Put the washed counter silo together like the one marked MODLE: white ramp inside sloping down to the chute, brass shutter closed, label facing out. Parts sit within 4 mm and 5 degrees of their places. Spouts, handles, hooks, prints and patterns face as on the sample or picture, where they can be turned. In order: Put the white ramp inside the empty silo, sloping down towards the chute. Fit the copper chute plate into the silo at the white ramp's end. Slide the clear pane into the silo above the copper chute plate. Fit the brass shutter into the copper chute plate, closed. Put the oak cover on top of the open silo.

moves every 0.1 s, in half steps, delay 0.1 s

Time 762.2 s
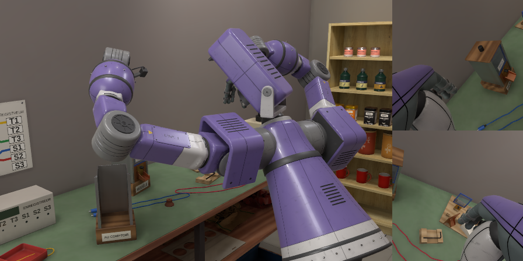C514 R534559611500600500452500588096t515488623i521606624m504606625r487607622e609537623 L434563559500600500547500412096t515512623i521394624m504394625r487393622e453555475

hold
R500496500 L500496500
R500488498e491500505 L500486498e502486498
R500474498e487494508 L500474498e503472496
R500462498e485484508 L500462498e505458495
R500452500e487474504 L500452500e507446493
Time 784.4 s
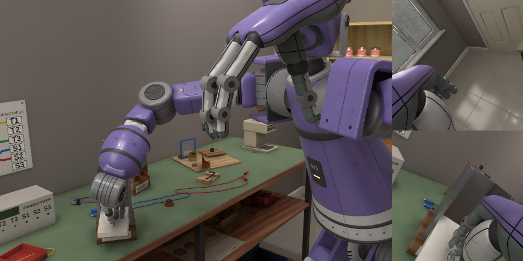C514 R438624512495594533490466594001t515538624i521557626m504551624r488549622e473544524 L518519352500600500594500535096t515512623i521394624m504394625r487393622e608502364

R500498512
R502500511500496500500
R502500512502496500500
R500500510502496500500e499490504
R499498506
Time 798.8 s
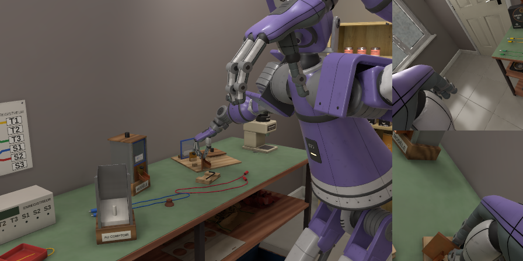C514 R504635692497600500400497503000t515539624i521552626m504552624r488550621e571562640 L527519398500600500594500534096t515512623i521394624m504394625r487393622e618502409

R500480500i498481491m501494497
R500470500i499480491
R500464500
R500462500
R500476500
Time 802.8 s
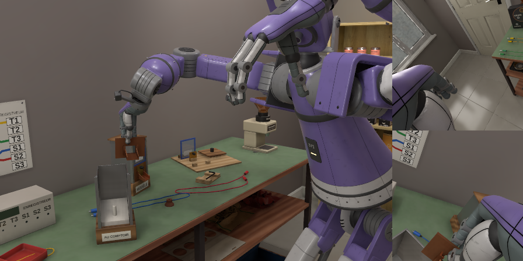C514 R443576549491600502454494589000t515539624i521552626m505551624r488550621e490521596 L527519398500600500594500534096t515512623i521394624m504394625r487393622e618502409

R460482402500520502500e481474369
R467506419500516502500e491490393
R475526441497512504500e495506418
R487536469
R496532489
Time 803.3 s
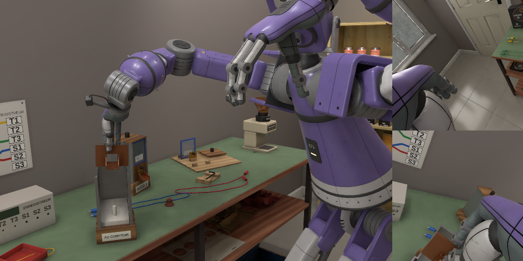C514 R435577528490599503468494594000t515539624i521552626m505551624r488550621e486515566 L527519398500600500594500534096t515512623i521394624m504394625r487393622e618502409

R498520500500500500500
hold
hold
hold
R502498500
R504496501502500502500
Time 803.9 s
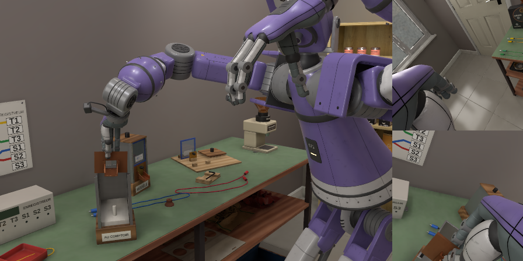C514 R434581527490599503468494595000t515539624i521552626m505551624r488550621e486518564 L527519398500600500594500534096t515512623i521394624m504394625r487393622e618502409

R504498501
R502504500
R500510500
R500510500
R502508500
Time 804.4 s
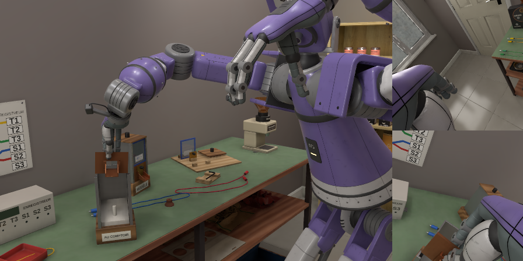C514 R435582528489599504468493594000t515539624i521552626m505551624r488550621e485518564 L527519398500600500594500534096t515512623i521394624m504394625r487393622e618502409

R504504501
R506504501
R504502501
R502504500500500498500
R498508500501500496500
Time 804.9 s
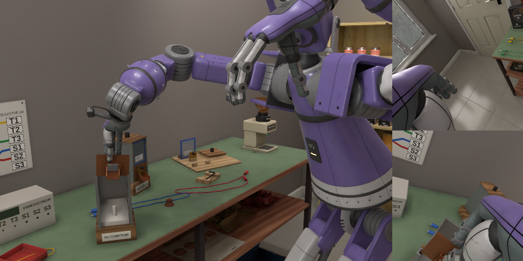C514 R435583528489599504468493594000t515539624i521552626m505551624r488550621e485519564 L527519398500600500594500534096t515512623i521394624m504394625r487393622e618502409

R498510500
hold
R500502500500500498500t501526488i498480490m500495498
hold
hold
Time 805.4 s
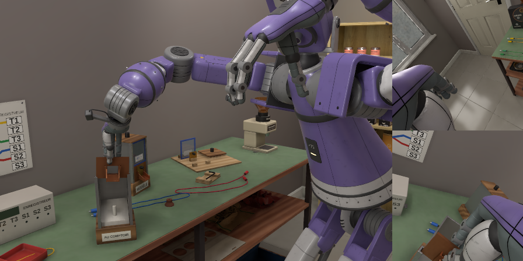C514 R435585528491600504468493594000t515539624i521552626m505551624r488550621e485520564 L527519398500600500594500534096t515512623i521394624m504394625r487393622e618502409

R496514499501502494500
R494528497504502490500
R494542497504502490500
R496548499501500494500
R498558502
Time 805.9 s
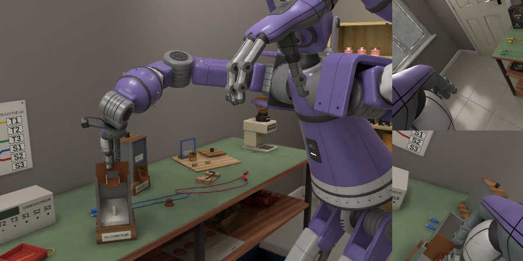C514 R434590527497600506469493595000t515539624i521552626m504551624r488550621e485524560 L527519398500600500594500534096t515512623i521394624m504394625r487393622e618502409

R500566500e498534488
R500572500e499538484
R500572500500500500500e499542482
R500572500e503544484
R500566500e503540482
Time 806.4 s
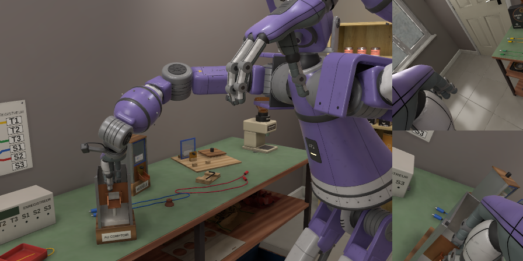C514 R434608527498600506469494595000t515539624i521552626m504551624r488550621e484534557 L527519398500600500594500534096t515512623i521394624m504394625r487393622e618502409

R500554500
R500546500
R500534500
R500524500
R500512500
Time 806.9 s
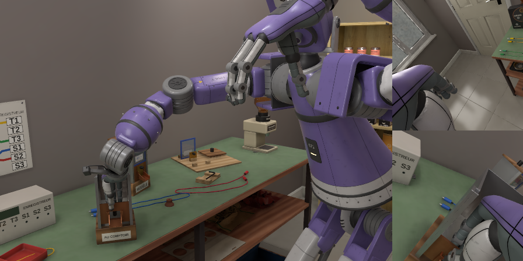C514 R434622527498600506469494595000t515539624i521552626m504551624r488550621e486543553 L527519398500600500594500534096t515512623i521394624m504394625r487393622e618502409

R502508500
R500504500
hold
hold
Rt500520492i499485493m500496498r500498499
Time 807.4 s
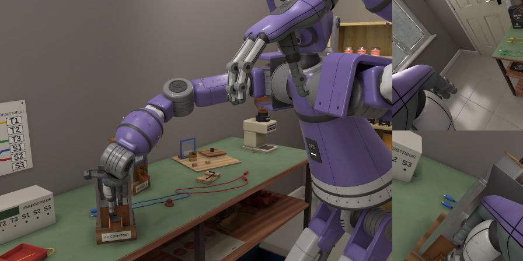C514 R434624527498600506469494595000t515539624i521552626m504551624r488550621e486544553 L527519398500600500594500534096t515512623i521394624m504394625r487393622e618502409

Rt500507498i500495498m500499499r500499500
Rt500499500i499501500m500501500r500501500
Rm500502500
Rt500499500i499502500m500502500r500502500
Rt500498500i500502500m500503500r500503500
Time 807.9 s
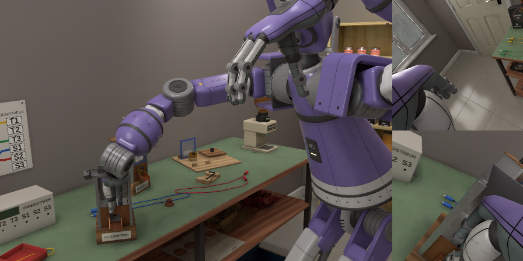C514 R434624527498600506469494595002t515536624i521553626m504553624r488551621e486544553 L527519398500600500594500534096t515512623i521394624m504394625r487393622e618502409

Rt500495499i500507499m500506500r500508500
Rt500489500i500512500m500511501r500510500
Rt500489500i500514500m500513501r500513500
Rt500493500m500510501r500512500
Rm500511502
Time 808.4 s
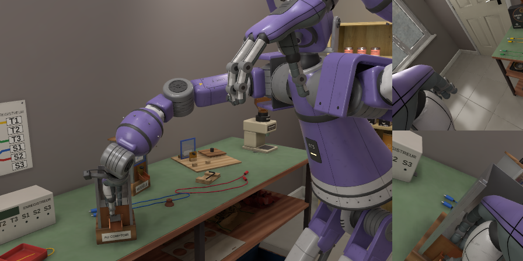C514 R434624527498600506468494595024t515526624i521567626m504562624r487564621e486544552 L527519398500600500594500534096t515512623i521394624m504394625r487393622e618502409

Rm500511502
Rm500512502
Rm499512503
R499504504m499512503
hold
R499500506m499512504
R499482504m499512504
R501462496m499513504
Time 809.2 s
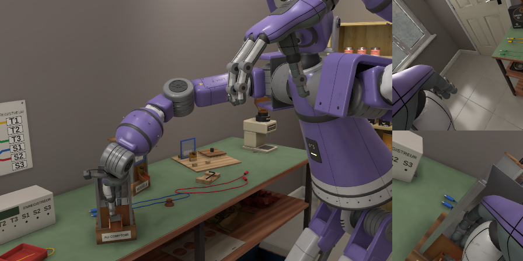C514 R434623526498600506468494595029t515524624i521570626m504567624r487570621e486544552 L527519398500600500594500534096t515512623i521394624m504394625r487393622e618502409

R507448471
R514448440m501495499
R519460420m501491498e515486436
R520466414m501491498
R517452424
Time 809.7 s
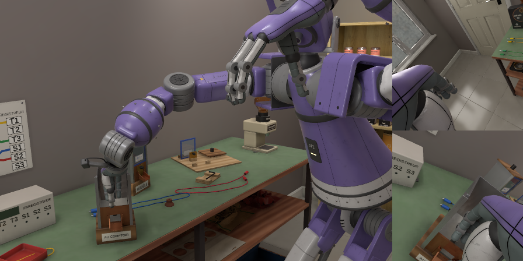C514 R436613517498600506469494595032t515524624i521570626m504574626r487570621e487539546 L527519398500600500594500534096t515512623i521394624m504394625r487393622e618502409

R513430443
R507406469
R502396488
R500402498e499442506
R500418500e503448505
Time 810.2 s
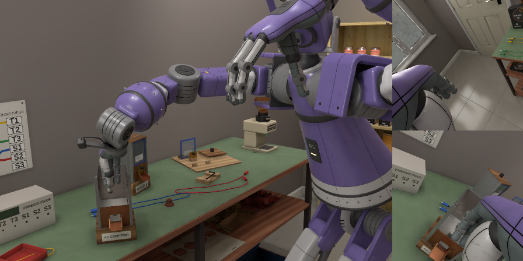C514 R439593504498600506469494595030t515524624i521570626m504569625r487570621e490531538 L527519398500600500594500534096t515512623i521394624m504394625r487393622e618502409

R500440502
R500460502
R500482500
hold
hold
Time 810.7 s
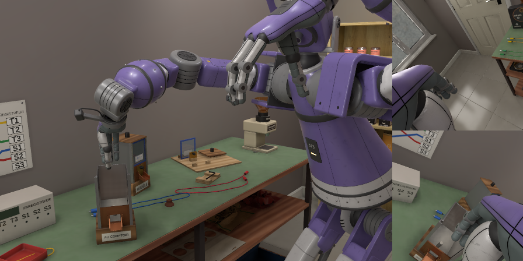C514 R439579504498600506469494595030t515524624i521570626m504569625r487570621e490522539 L527519398500600500594500534096t515512623i521394624m504394625r487393622e618502409

hold
B502498497
B506493489
B511485478
B516476467
R493502505 B520470459
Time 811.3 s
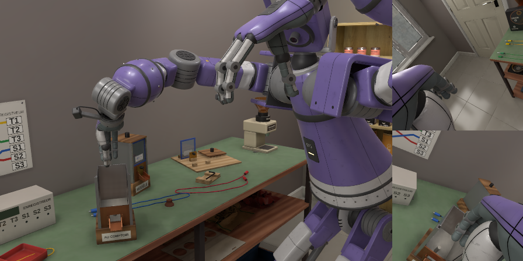C514 R436579510498600506471494596030t515524624i521570626m504569625r487570621e488522543 L521519401500600500595500531096t515512623i521394624m504394625r487393622e611502410

B523467455
B524465452
B523467454
B520471459
B515477468
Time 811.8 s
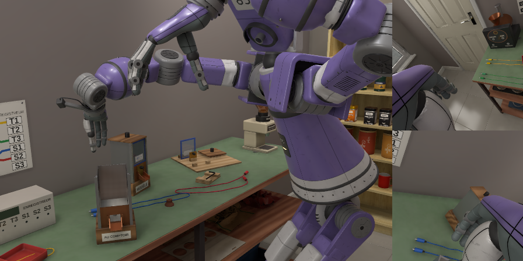C514 R419579548499600506487494599030t515524624i521570626m504569625r487570621e476522572 L485519427500600500599500516096t515512623i521394624m504394625r487393622e576502421

B511484477
hold
hold
hold
hold
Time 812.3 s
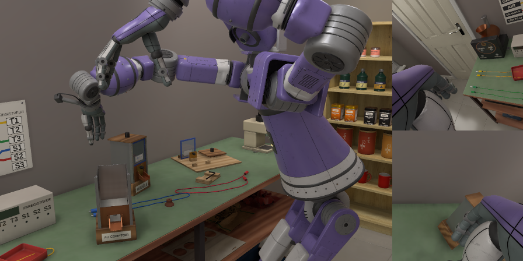C514 R414579565499600506494494600030t515524624i521570626m504569625r487570621e472522585 L471519440500600500600500509096t515512623i521394624m504394625r487393622e562502428

hold
hold
hold
hold
hold
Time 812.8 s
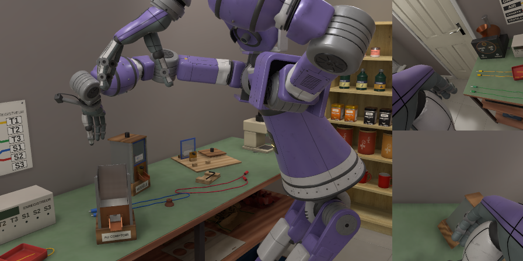C514 R414579564499600506494494600030t515524624i521570626m504569625r487570621e472522585 L472519439500600500600500509096t515512623i521394624m504394625r487393622e563502427

hold
R509500522500498500500 L523500496500492500500
R519502546500496500500 L548500490500484500500
R531500572502492500500e503466592 L577498487500476500500
R537502583502490500500e512456597 L590500483500470500500
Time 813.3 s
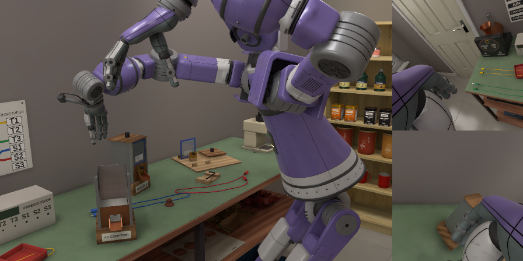C514 R416579569499600506492494599030t515524624i521570626m504569625r487570621e472521591 L477519438500600500599500514096t515512623i521394624m504394625r487393622e565506426

R533502572 L576500484500474500500
R522504548500496498500 L553502488500482498500e480560487
R513500533500496498500 L538502492499486496500e471550489
R513502533500496498500 L531500495497488495500e498514498
R515500533502496500500 L534498493498488498500e555478509
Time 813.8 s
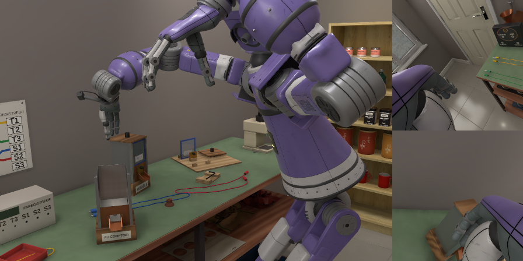C514 R423580584498600507486493599030t515524624i521570626m504569625r487570621e475514610 L493519435499600500594501533096t515512623i521394624m504394625r487393622e564525421

R517500533 L540500492500488500500e582464518
R521500546502496500500 L555502487502484500500e595468526
R530504574502492500500 L578504483500474498500e618458546
R538502598502490500500 L596500482500466500500e625468555
R547504607500490498500 L596498486500468500500
